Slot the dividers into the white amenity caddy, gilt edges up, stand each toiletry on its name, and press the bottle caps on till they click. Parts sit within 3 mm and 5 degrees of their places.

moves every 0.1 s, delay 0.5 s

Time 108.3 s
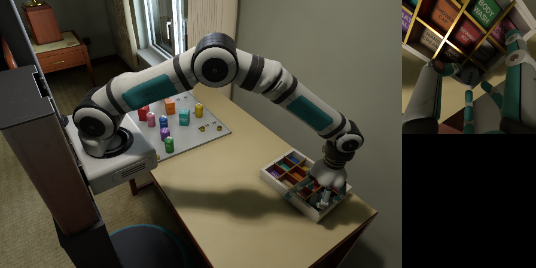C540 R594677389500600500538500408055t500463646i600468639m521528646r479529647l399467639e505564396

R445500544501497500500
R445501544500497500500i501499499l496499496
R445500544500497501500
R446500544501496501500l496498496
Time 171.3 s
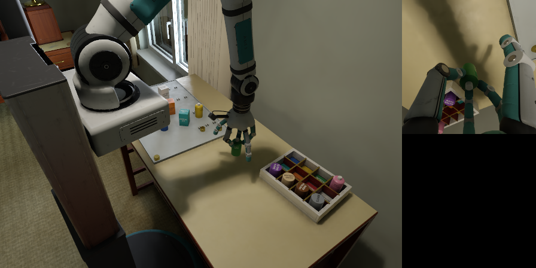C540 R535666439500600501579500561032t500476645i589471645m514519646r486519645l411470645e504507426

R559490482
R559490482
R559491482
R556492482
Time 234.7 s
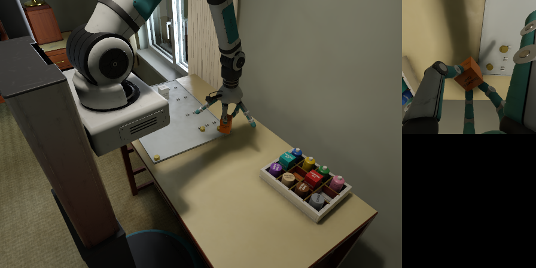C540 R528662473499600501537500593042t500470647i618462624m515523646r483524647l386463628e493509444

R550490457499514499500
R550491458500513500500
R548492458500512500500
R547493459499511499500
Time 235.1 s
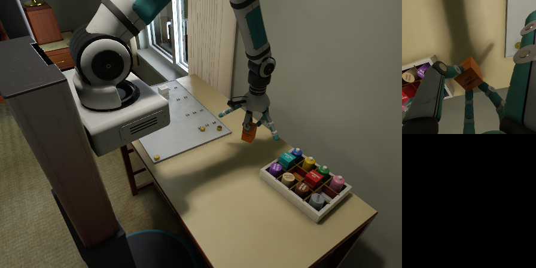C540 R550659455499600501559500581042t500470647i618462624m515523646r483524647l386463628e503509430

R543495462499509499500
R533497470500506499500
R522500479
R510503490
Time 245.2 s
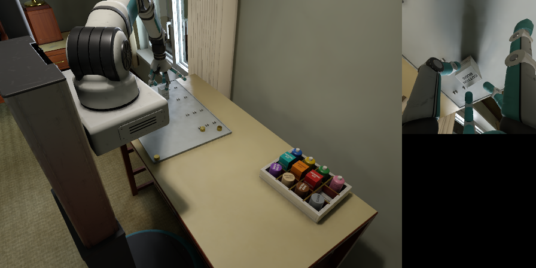C540 R447677563500600500443500582064t500460647i609464633m523533647r476532647l387463629e445550483

hold
Rt500509500i503499497m498496501r503497501l499500499
hold
Rt500509500m498496501r503496501
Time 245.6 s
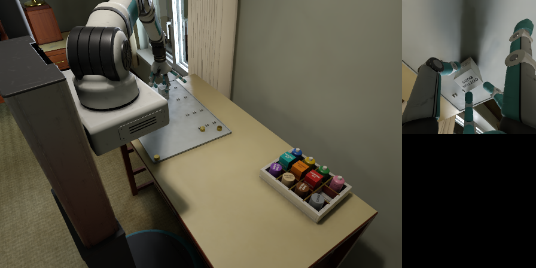C540 R447679563500600500444500583064t500460647i609464633m523533647r476532647l387463629e445552483

Rm497495500r504495500
Rm496495500r504494499
Rm496495499r505494498
Rt500503499m495494499r505493498
Rt500505498m495493498r505493497
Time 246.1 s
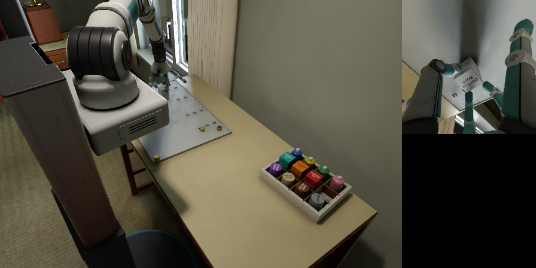C540 R447679563500600500444500583056t500467647i609464633m522530648r478530648l386463628e445552483

Rt500507497m495493497r504492497
Rt500509496m495492496r504492497
Rt500511495m496491496
Rt500512495m496491496r503492497
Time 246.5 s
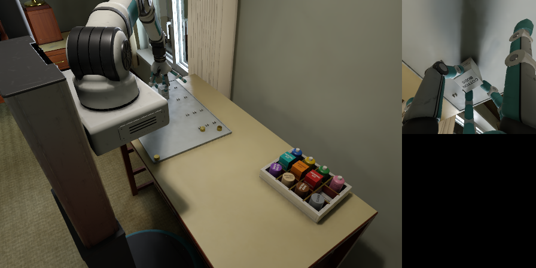C540 R447679563500600500444500583047t500470647i609464633m519526648r481526648l386463628e445552483

R500497498
R501490498
R503483495
R512480485500502500500
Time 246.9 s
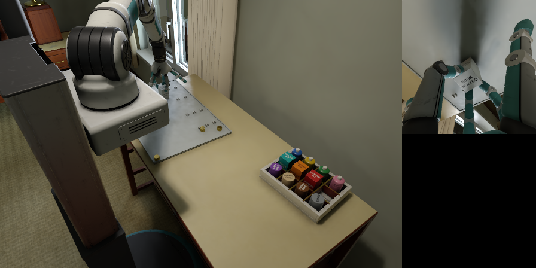C540 R447679563500600500444500583042t500469647i609464633m516524647r483524647l386463628e445552483

R524481473500504500500
R535483462500506500500
R542486454500509500500
R545490451500510500500
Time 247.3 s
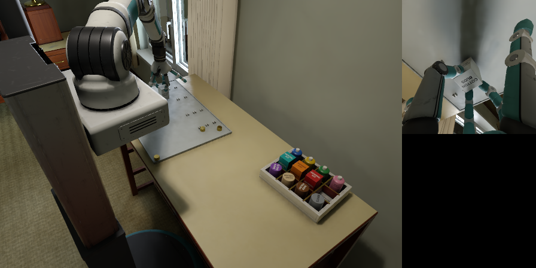C540 R447678563500600500444500583042t500470647i609464633m516524647r483523647l386463628e445550483

R545492450499511500500
R545493451499512500500
R545493451499512500500
R545494450499512499500
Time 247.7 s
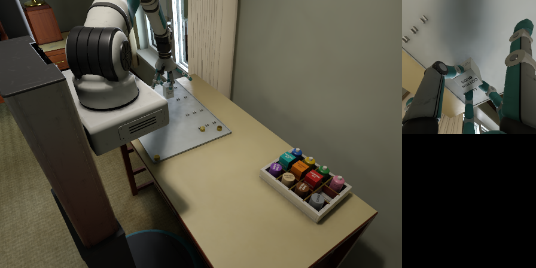C540 R457670553500600500449500586042t500470647i609464633m516524647r483523647l386463628e450536479

R546494450500513499500
R545494451500514500500
R545493451499514500500
R546493451499514500500
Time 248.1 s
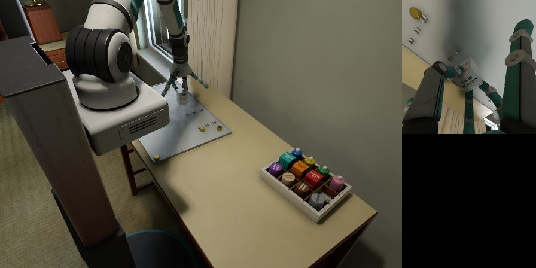C540 R477667532499600501464499593042t500470647i609464633m516524647r483523647l386463628e462523472

R546494451500515499500
R545494451500515499500
R545494451499515500500
R545494450499515500500
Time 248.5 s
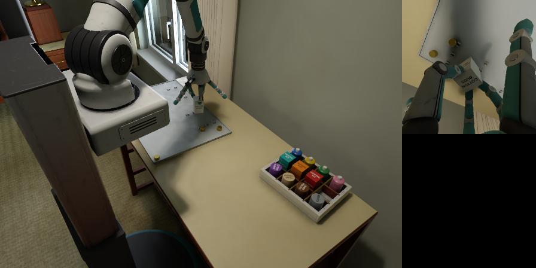C540 R497665511499600501483499598042t500470647i609464633m516524647r483523647l386463628e474515463

R545494451500515499500
R546494451500515499500
R546494451499515500500
R545494451499514500500
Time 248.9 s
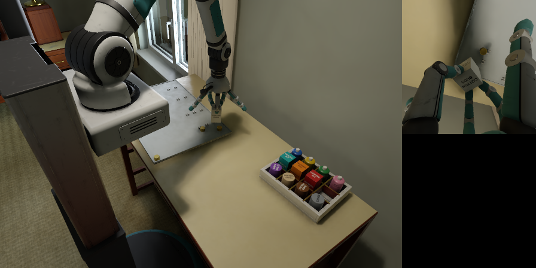C540 R517662491500600501505499600042t500470647i609464633m516524647r483523647l386463628e486510451

R545494451499514499500
R546493451500514499500
R545493451500514500500
R545494451499514500500
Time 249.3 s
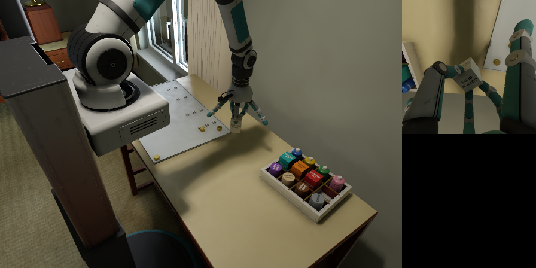C540 R537660470500600501527499596042t500470647i609464633m516524647r483523647l386463628e497509438

R545495452499513499500
R545494452500512499500
R545494451500512500500
R545494451499511500500
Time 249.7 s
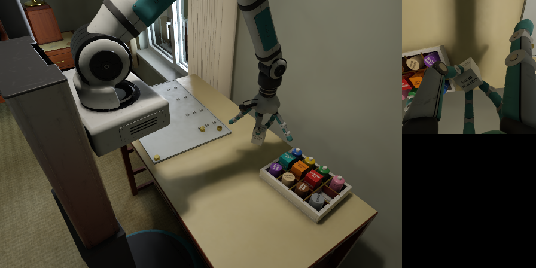C540 R558658449500600501547500588042t500470647i609464633m516524647r483523647l386463628e506510425

R545495452499510499500
R543496454500509499500
R539497458500508499500
R530499467499505499500
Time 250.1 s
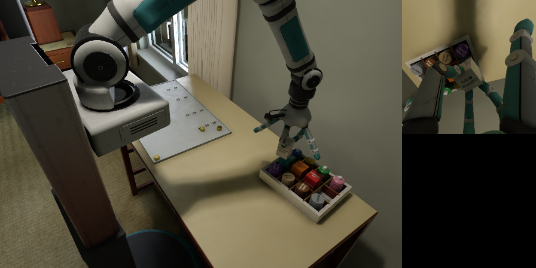C540 R578656428500600501564500577042t500470647i609464633m516524647r483523647l386463628e514515413

R520501478499503499500
R509504489
R502505497
R499504500
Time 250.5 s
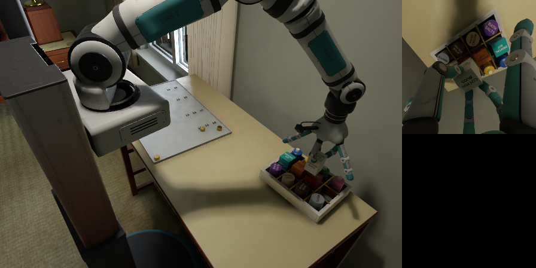C540 R598654408499600501575500566042t500470647i609464632m516524647r483523647l386463628e521524401

hold
hold
hold
hold
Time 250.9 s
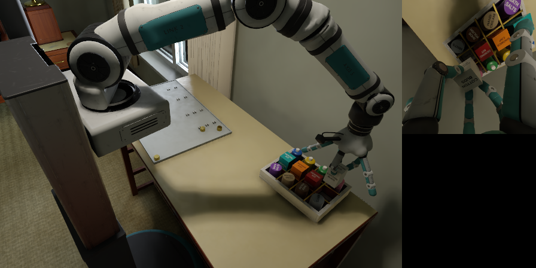C540 R608655397499600500578500562042t500470647i609464632m516524647r483523647l386463628e525532396

hold
R498499501
R497499502
hold
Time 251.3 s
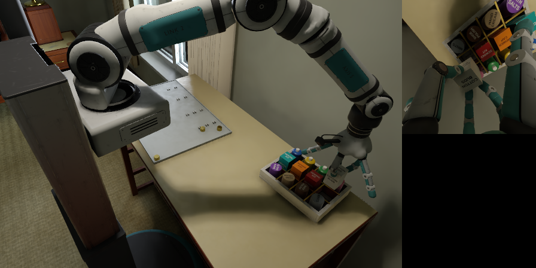C540 R608656397500600500578500562042t500470647i609464632m516524647r483523647l386463628e525533396

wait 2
R498511500
R497523499
R498531499
R499532499
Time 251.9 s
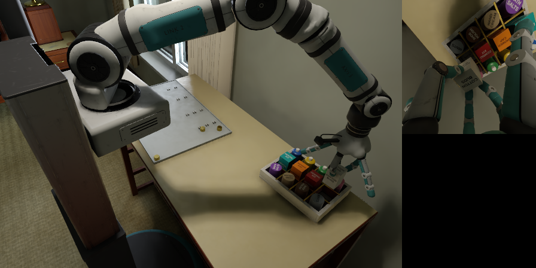C540 R607656398500600500578500562042t500470647i609464632m516524647r483523647l386463628e525533396

R498529500
R498523500
R498515500
R499508500
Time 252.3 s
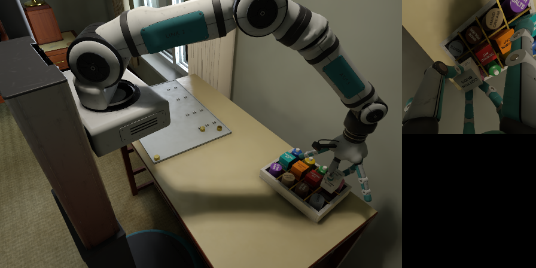C540 R607663397500600500578500562042t500470647i609464632m516524647r483523647l386463628e526536396

R499502500
hold
hold
hold
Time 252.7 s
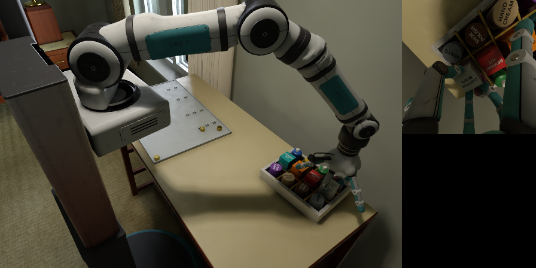C540 R607675397500600500578500562042t500470647i610464632m516524647r483523647l386463628e529546396

R500500500
R500501500
R500502500
R499501500
R499500500
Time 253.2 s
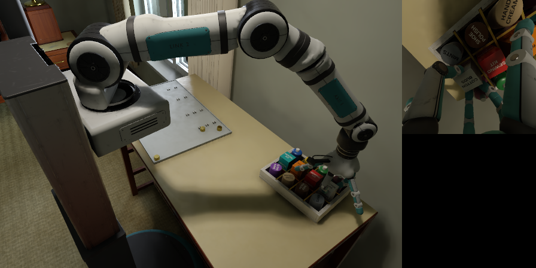C540 R607677397500600500578500562042t500470647i610464632m516524647r483523647l386463628e529548396

hold
hold
Rt500501500m500498500r501498500
Ri501500499m500499500r500499500
